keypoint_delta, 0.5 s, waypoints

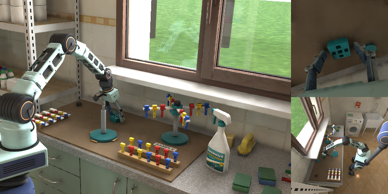R -138 754 1812, 23 94 25, -71 -1 71, 88. Base. Camera 1695, 1 33 94, 100 -4 0

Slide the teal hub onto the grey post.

R500503501473500528529501472
